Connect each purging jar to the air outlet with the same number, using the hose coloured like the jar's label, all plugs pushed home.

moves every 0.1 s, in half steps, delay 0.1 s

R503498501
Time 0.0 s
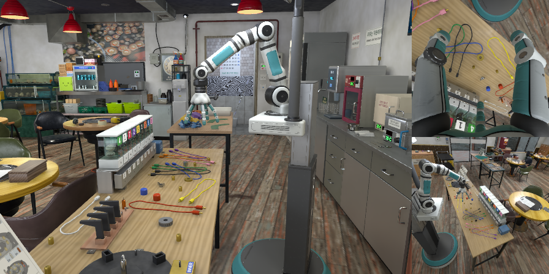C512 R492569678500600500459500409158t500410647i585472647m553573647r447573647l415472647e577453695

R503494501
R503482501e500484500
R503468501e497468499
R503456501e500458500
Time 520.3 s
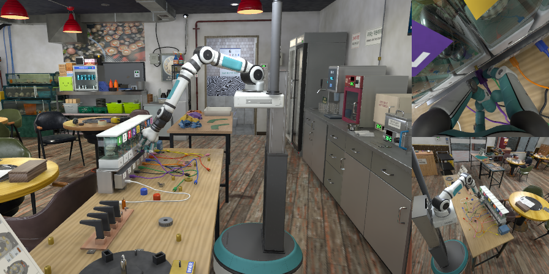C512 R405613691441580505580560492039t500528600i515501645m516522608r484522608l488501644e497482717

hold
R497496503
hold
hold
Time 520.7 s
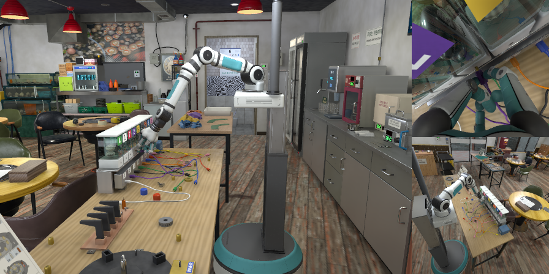C512 R404613691441580505580560492039t500528600i515502645m516522608r484522608l488502644e497482717

hold
R494496502
R492496502
R490496503
R489498503
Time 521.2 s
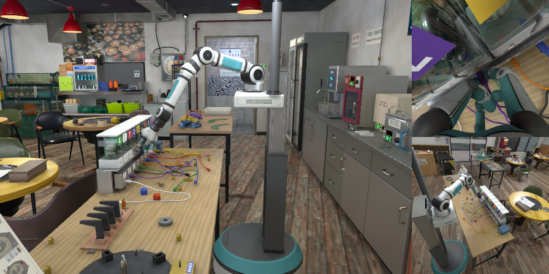C512 R404613691441580505580559492039t500528600i515503645m516522608r484522608l488503644e497482717

R492498502
R490496503
hold
R493496504501500502500
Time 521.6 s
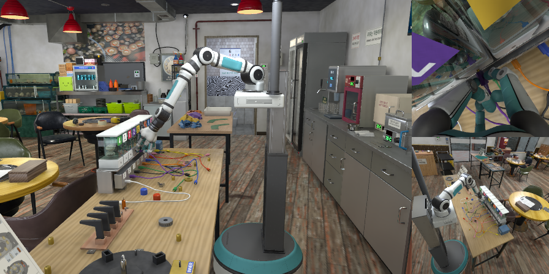C512 R402613691441580505580559492039t500528600i515504644m516522608r484522608l489504644e496483717

hold
hold
Ri502497499l498497499
Ri509497500l491497500
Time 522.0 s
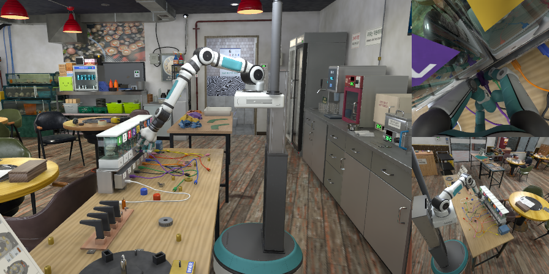C512 R402613691441580505580560492039t500528600i515505644m516522608r484522608l488504644e496483717

hold
Ri509497499l491497500
Ri503495501l493494501
Ri498494502l498494502
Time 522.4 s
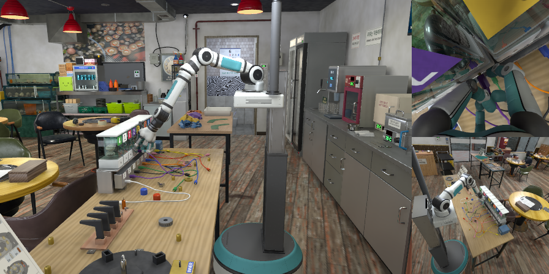C512 R401613692440580506580560492039t500528600i524501643m516522608r484522608l479500643e496483717

Ri496494503l501495503
Rl503497502
Ri497498501l503498501
Ri497497501l504497502
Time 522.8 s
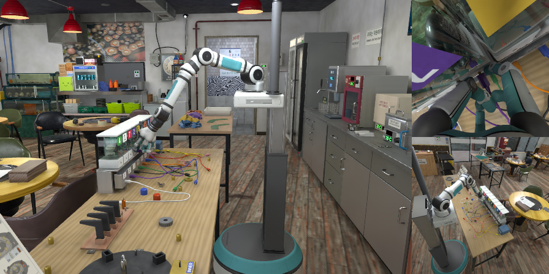C512 R401613691440580505580560492039t500528600i521495646m516522608r484522608l479496646e496483717

Ri496496501l504495502
Ri496495501l504494502
R503494503l502493501
R517468501500502500500i500495500l500493500
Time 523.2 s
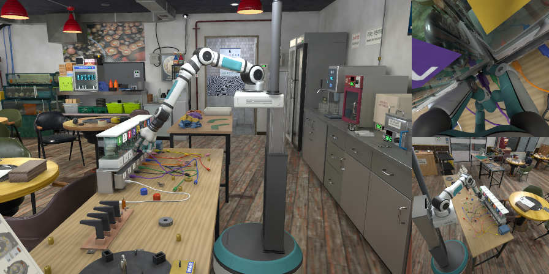C512 R402613691440580505580560493039t500528600i517494647m516522608r484522608l483494648e496483717

R531444499500508500500i503497500l496494499
R533450498500520500500i504501500l494499499
R525468499499532498500i502503500l497504499
R518478499499538498500i501503500l499505500
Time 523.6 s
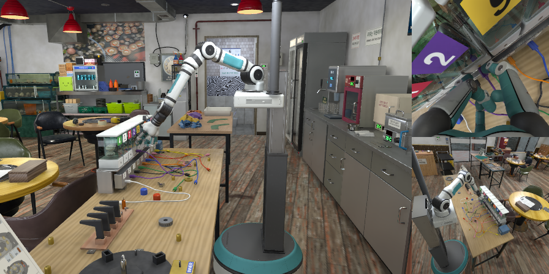C512 R407604691441580512579560484039t500528600i519491647m516522608r484522608l480489647e500475716

R518480499499538498500l501504500
R521482500499538498500
R520482498499538498500
R521484500499538498500
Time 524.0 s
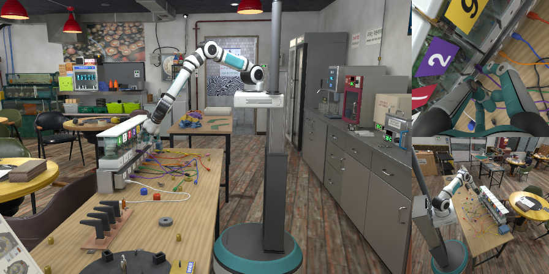C512 R411600691448581527571558461039t500528600i520493647m516522608r484522608l480494647e503475712

R523484499499536498500
R525486499498536499500
R525490499498538499500
R525492501499538498500
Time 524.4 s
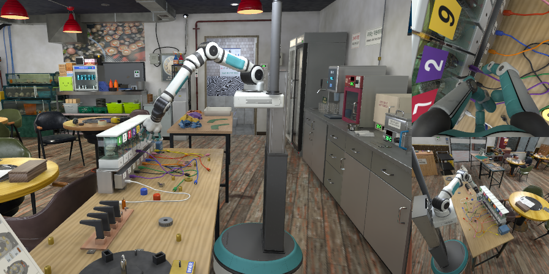C512 R416598691459582539558557442039t500528600i520493647m516522608r484522608l480494646e504476709

R525494501499538498500
R525494501498538499500
R523496501496538501500
R523496501497538503500
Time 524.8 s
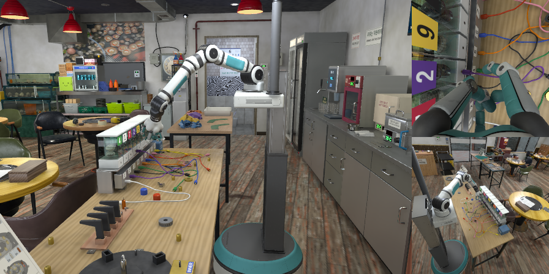C512 R421597690472583548540555427039t500528600i520493647m516522608r484522608l480494646e504480707

R525496501495536504500
R525496501495536504500
R525496501495536504500
R526496503493536504500
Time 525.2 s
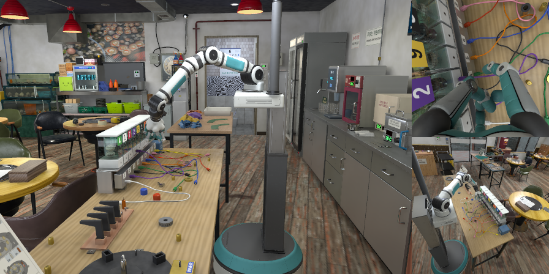C512 R426597690484584551516553417039t500528600i520493647m516522608r484522608l480494646e503482706

R526496503493538504500
R526496503493538504500
R525498501491536505500
R525498501491536505500
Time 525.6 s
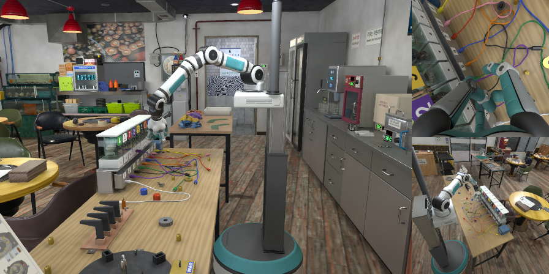C512 R432597690495587549490549413039t500528600i520493647m516522608r484522608l480494646e503482707

R526496503491536505500
R526496503491536505500
R526498503491536505500
R526500503490536503500
